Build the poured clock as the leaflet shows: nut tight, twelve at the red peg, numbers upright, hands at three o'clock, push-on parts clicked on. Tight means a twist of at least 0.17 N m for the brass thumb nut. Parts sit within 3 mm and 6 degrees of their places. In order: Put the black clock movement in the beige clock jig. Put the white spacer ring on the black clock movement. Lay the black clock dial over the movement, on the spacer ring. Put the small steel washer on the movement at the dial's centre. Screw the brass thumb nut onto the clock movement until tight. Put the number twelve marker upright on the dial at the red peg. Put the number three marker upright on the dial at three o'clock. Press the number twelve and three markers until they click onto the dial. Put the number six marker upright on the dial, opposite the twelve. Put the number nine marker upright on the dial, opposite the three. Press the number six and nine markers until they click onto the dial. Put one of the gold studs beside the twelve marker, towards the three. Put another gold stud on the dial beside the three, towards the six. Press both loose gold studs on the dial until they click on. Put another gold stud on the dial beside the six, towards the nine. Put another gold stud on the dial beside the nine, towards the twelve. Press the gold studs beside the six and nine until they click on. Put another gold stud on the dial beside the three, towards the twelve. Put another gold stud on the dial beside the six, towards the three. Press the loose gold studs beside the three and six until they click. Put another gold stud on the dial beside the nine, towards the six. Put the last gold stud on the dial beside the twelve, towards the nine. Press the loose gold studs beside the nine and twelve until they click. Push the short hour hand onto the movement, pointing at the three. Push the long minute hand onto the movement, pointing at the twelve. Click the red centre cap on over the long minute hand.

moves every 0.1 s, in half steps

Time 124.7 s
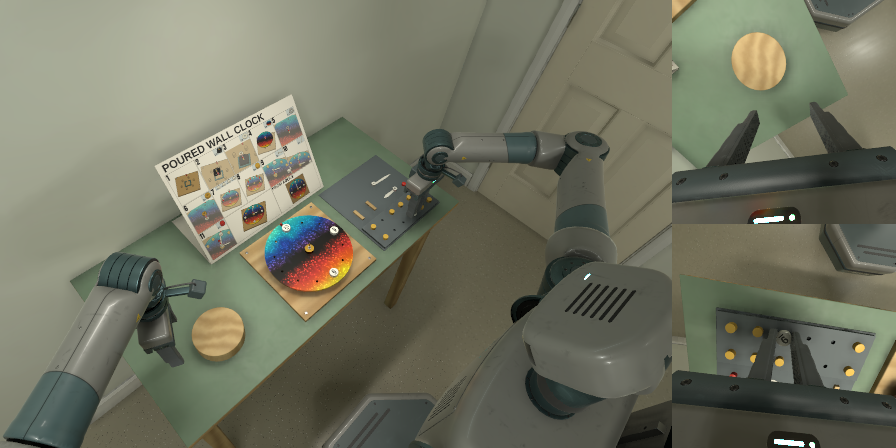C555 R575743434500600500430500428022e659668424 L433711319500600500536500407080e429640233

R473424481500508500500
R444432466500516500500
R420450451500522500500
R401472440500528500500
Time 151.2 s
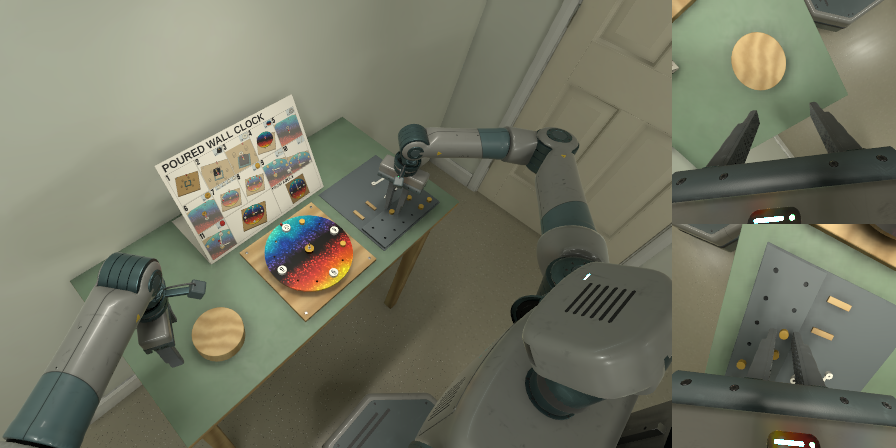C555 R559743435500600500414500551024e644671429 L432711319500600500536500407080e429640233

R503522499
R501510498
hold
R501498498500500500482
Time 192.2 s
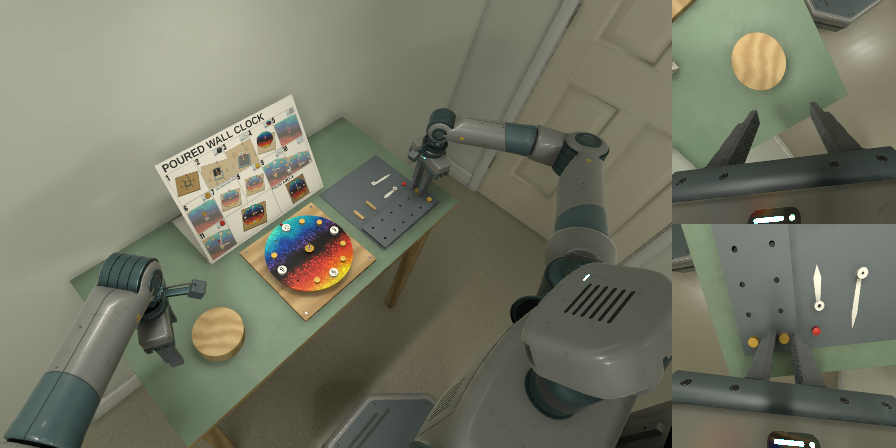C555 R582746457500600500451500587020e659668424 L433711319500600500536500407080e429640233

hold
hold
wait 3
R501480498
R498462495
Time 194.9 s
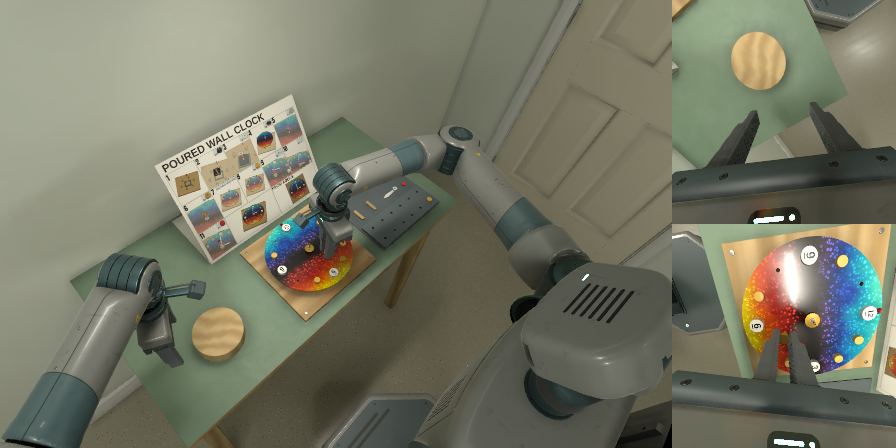C555 R508732386501600500451500587014e581673427 L432711318500600500536500407080e429640233

R416496415
R430502429
R454516453
R477528475
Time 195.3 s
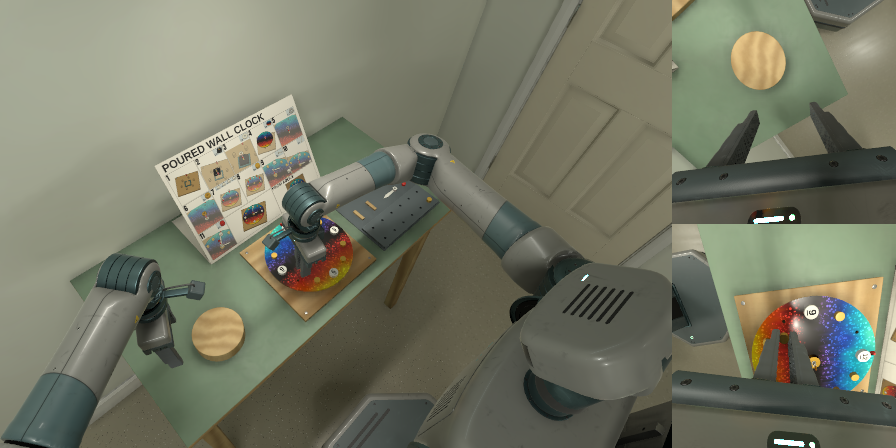C555 R495732374501600500451500587014e565674419 L432711318500600500536500407080e429640233

R495524492
R501512498
hold
hold
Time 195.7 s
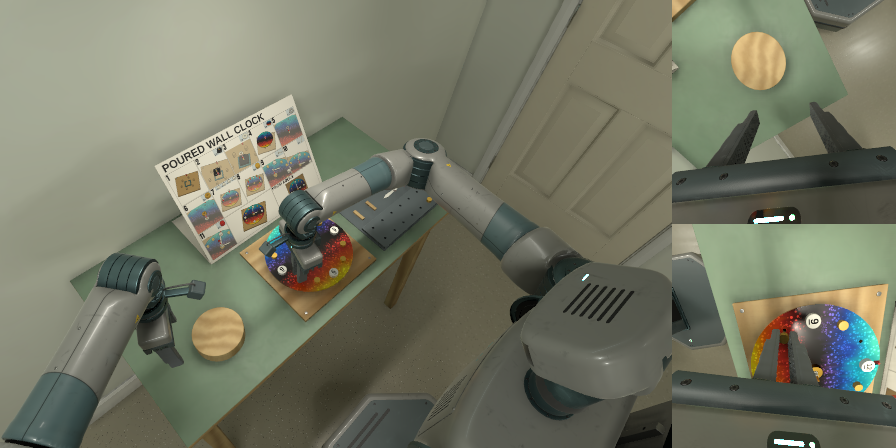C555 R493736372500600500451500587014e564676418 L432711318500600500536500407080e429640233

hold
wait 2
R506498502
hold
hold
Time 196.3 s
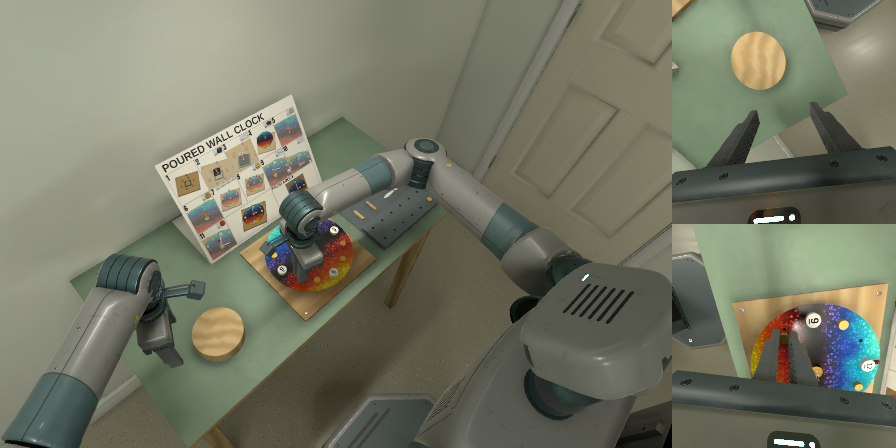C555 R493736372500600500451500587014e564676418 L432711318500600500536500407080e429640233

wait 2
R497504497
R491508495
R491512495
R497512497
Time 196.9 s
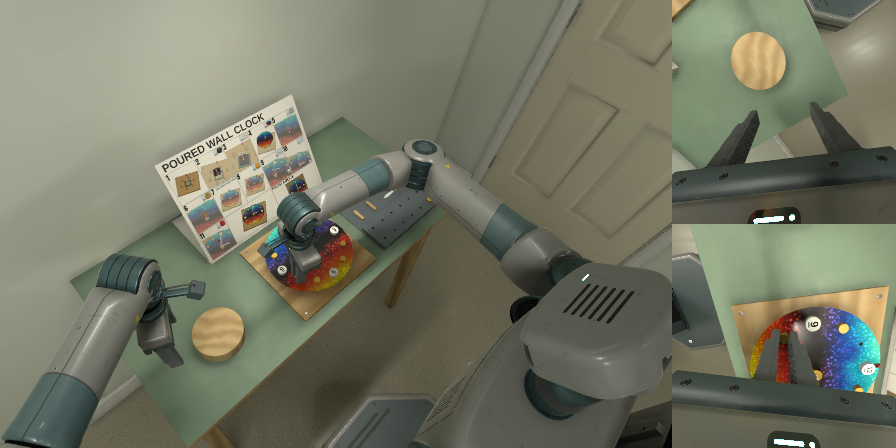C555 R492737371500600500451500587014e563677417 L432711318500600500536500407080e429640233

R501514498
R503514499
R504510500
hold
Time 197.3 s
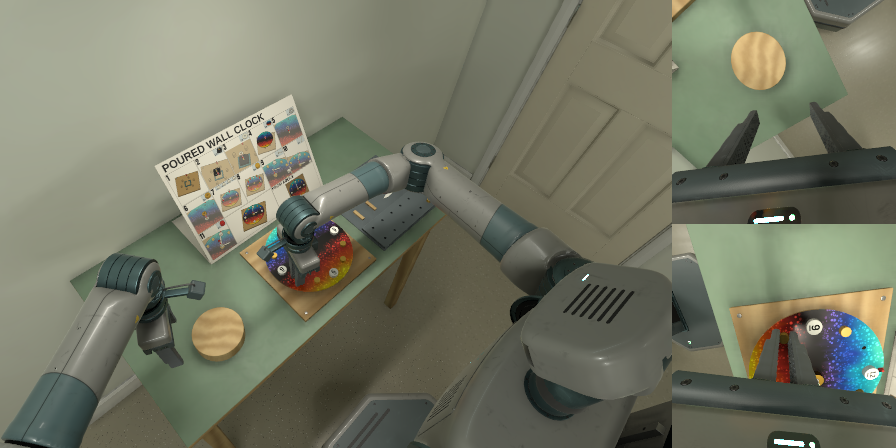C555 R492740371500600500451500587014e563678417 L432711318500600500536500407080e429640233

R502500501
hold
hold
R502500501500500500511
hold
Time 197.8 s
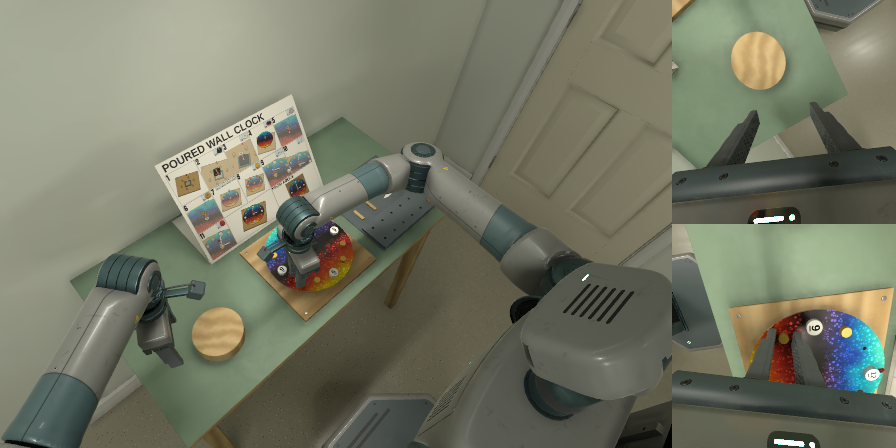C555 R492740371500600500451500587025e563678417 L432711318500600500536500407080e429640233

hold
hold
R504488500
R504472500
R514454509
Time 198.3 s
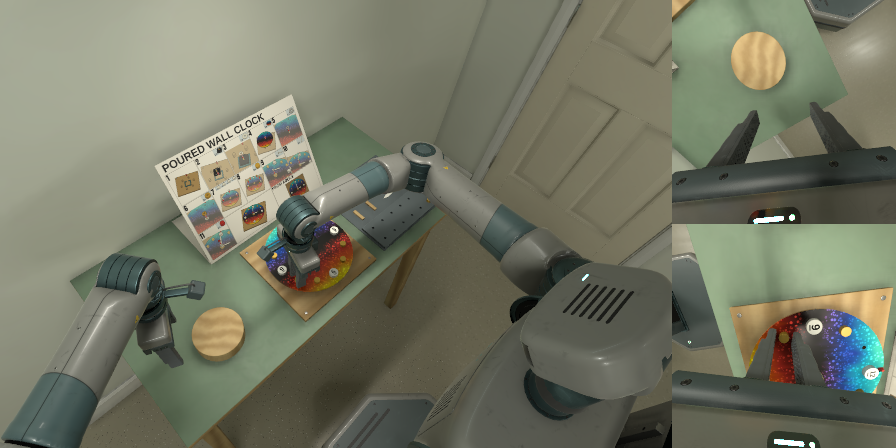C555 R492739371500600500451500587025e563677417 L432711318500600500536500407080e429640233

R530446522
R557454542
R581474562
R599494578
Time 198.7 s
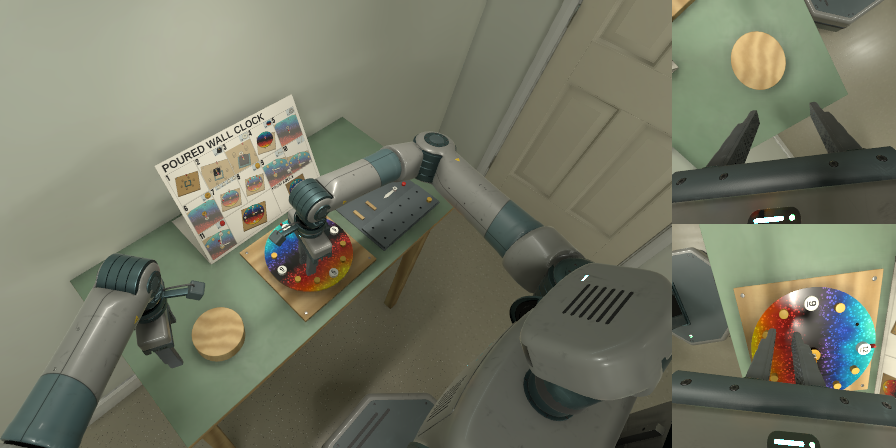C555 R500731378500600500451500587025e571673423 L432711318500600500536500407080e429640233

R608502583
R610504584
R610504584
R610506584
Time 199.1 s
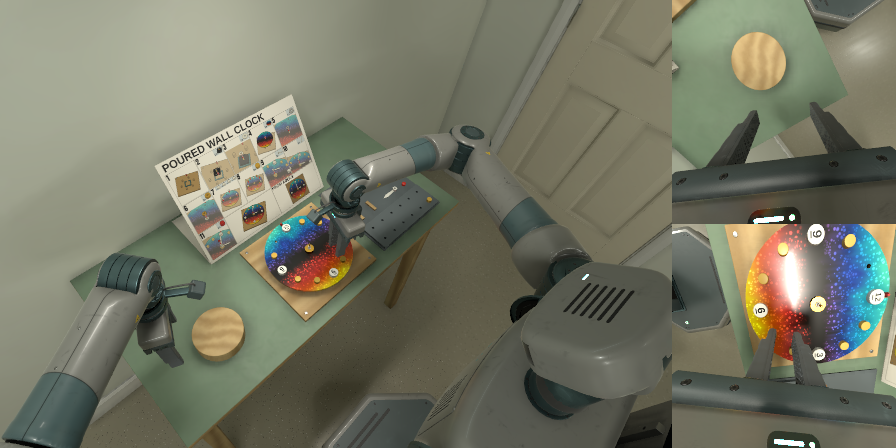C555 R519731393500600500451500587025e594673430 L432711318500600500536500407080e429640233

R610506584e636492519
R610504584e633488511
R608504583e631486504
R608504583
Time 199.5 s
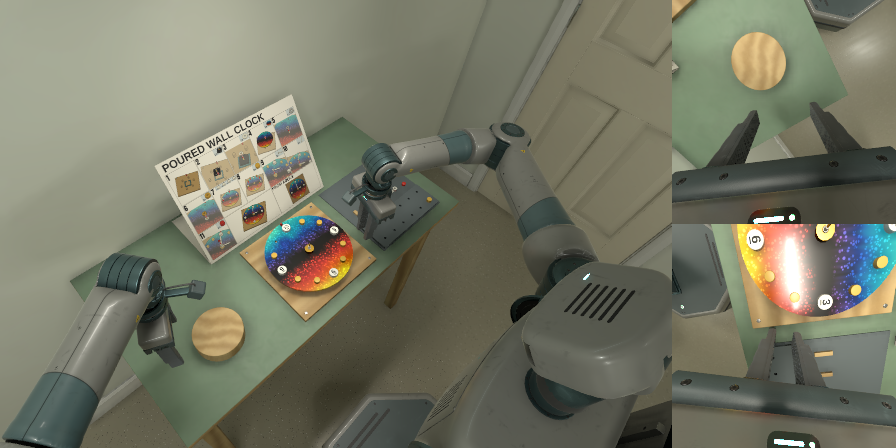C555 R538733408500600500451500587025e619671433 L432711318500600500536500407080e429640233

R608504583
R607504585
R610504584
R610504584
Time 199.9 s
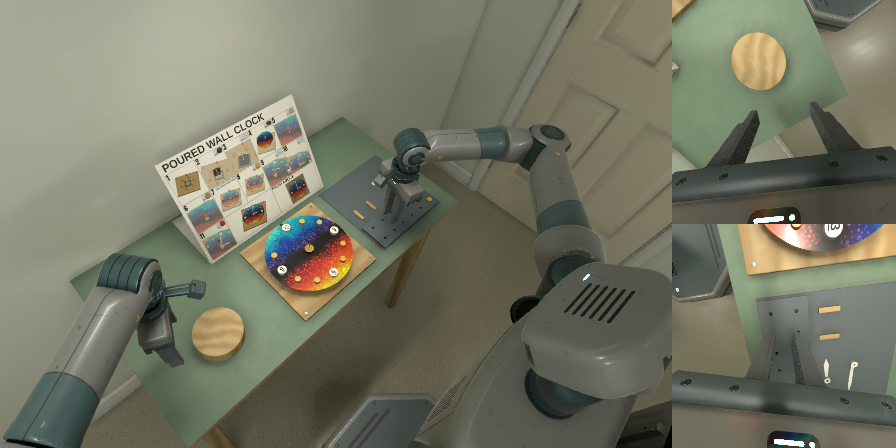C555 R557734423500600499451500587025e642669430 L432711319500600500536500407080e429640233

R608504583
R607504585
R608504583
R603504579
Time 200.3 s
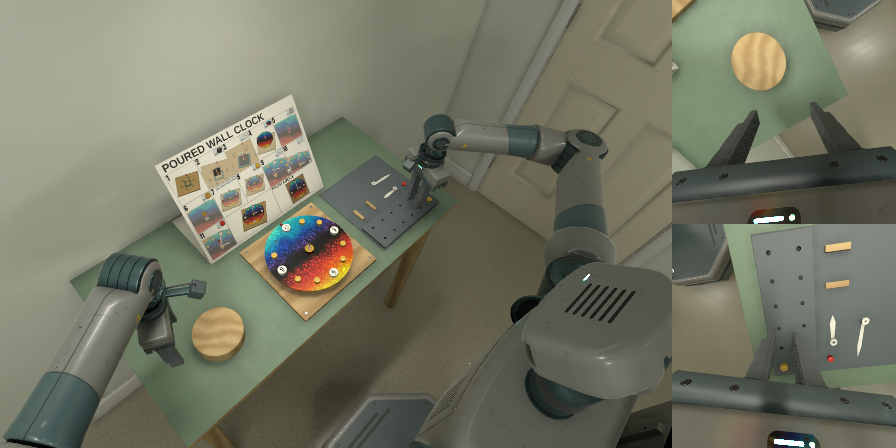C555 R576735438500600499451501587025e660667424 L433711319500600500536500407080e429640233

R593504571
R573512555
R545522534
R522524515
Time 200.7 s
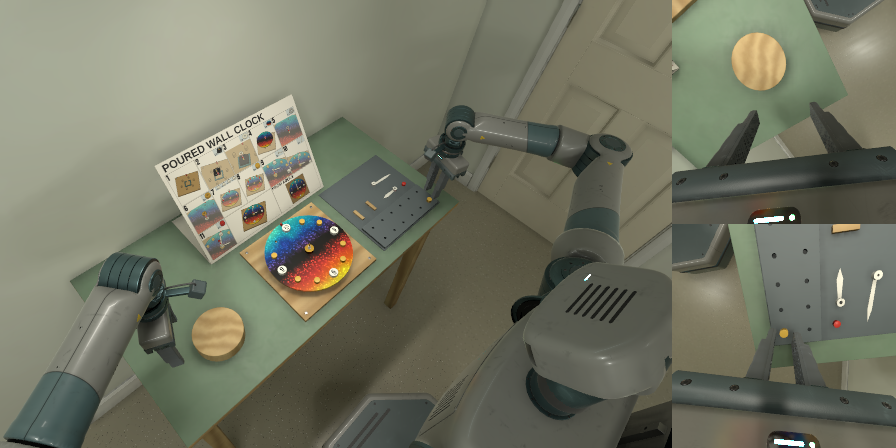C555 R590737449500600499451501587025e669665419 L433711319500600500536500407080e429640233

hold
hold
hold
hold
hold
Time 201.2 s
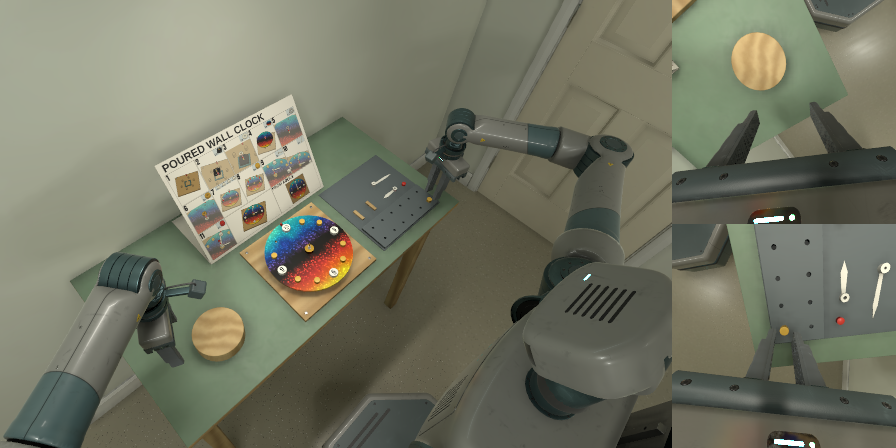C555 R591739449500600500451500587025e670665419 L433711319500600500536500407080e429640233

R497498497
hold
R498496495
hold
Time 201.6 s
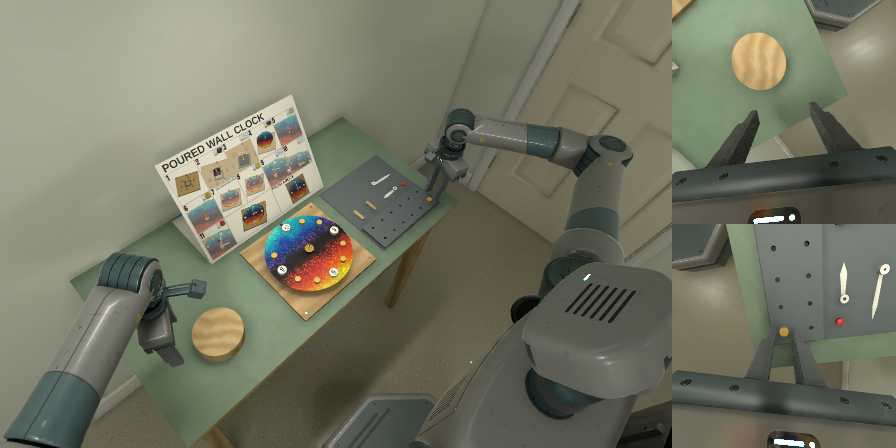C555 R590739449500600500451500587025e670665419 L433711319500600500536500407080e429640233

hold
R501498498
hold
R501506498
R501522498
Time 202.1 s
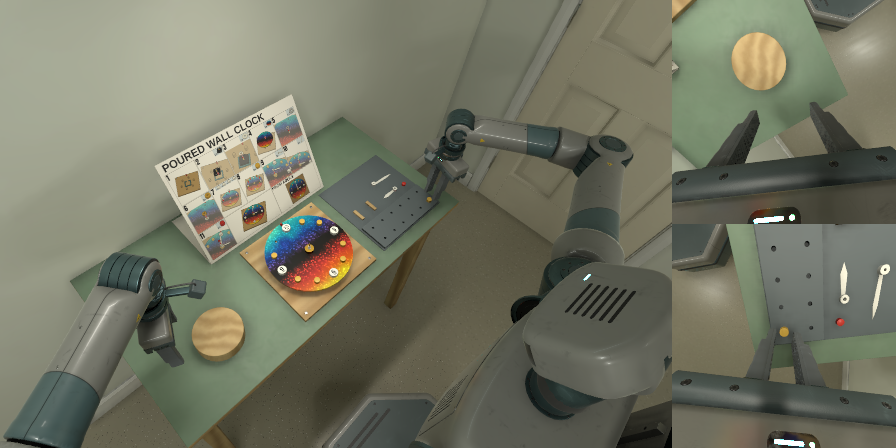C555 R590740449500600500451500587025e670665419 L433711319500600500536500407080e429640233

R501534498
R501538498e494502504
R499530497
hold
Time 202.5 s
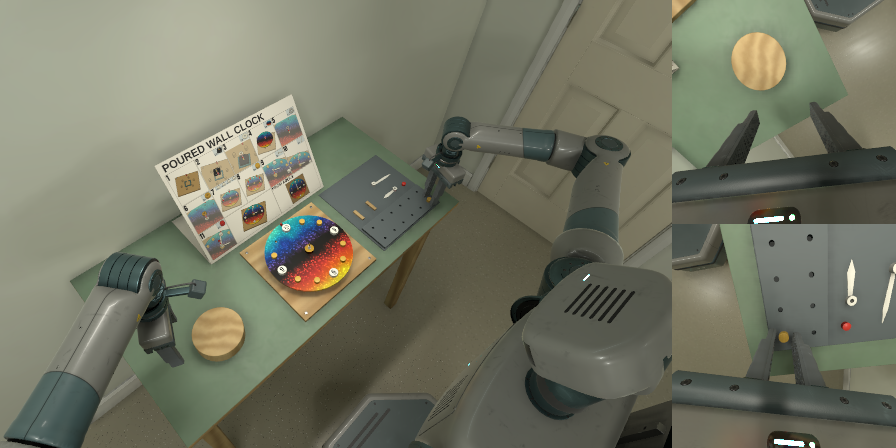C555 R590746449500600500451500587025e669666419 L433711319500600500536500407080e429640233

hold
R501498498
R501498498500500500481
hold
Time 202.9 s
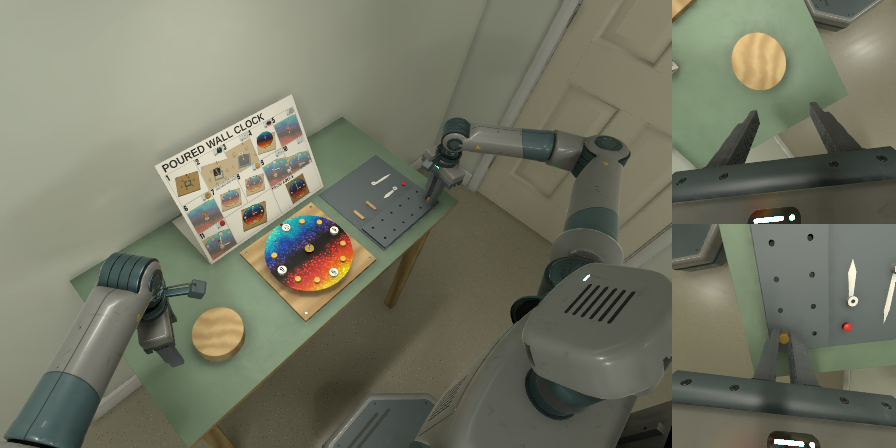C555 R590747449500600500451500587015e669666419 L433711319500600500536500407080e429640233

hold
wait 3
R501480498
R497462497
R480442490
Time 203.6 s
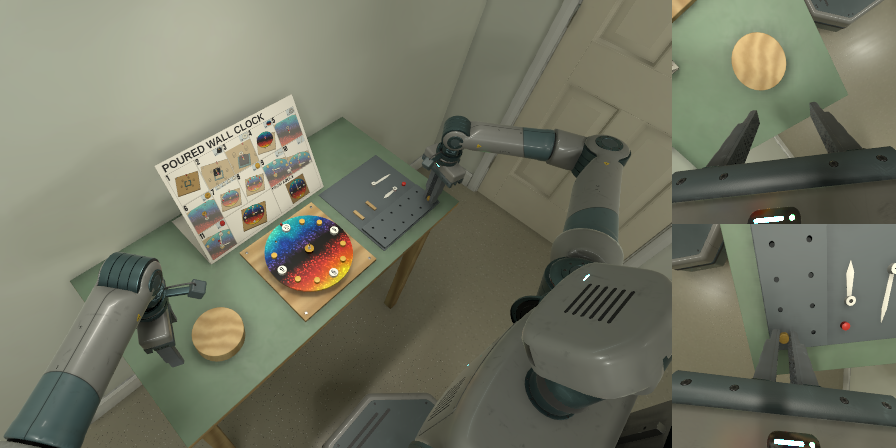C555 R590744449500600500451500587014e669666419 L433711319500600500536500407080e429640233

R456438479
R425450466
R397470455
R381486447
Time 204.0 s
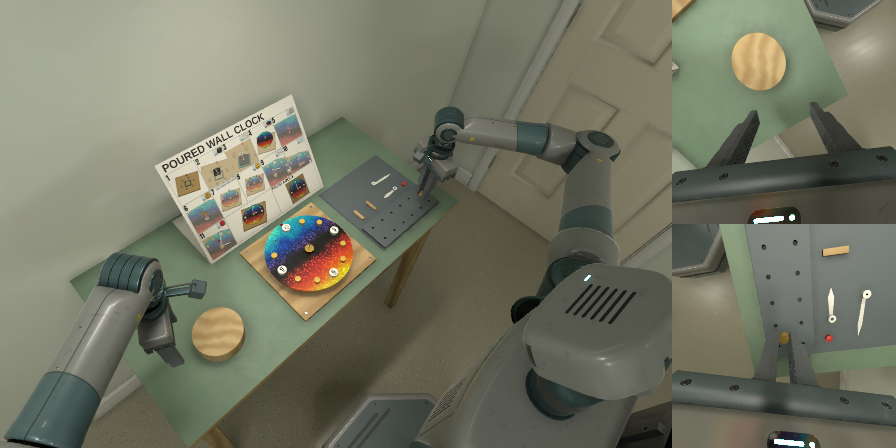C555 R581736445500600500451500587014e661666423 L433711319500600500536500407080e429640233

R375492445
R375492445
R377492446501500503500
R377492446
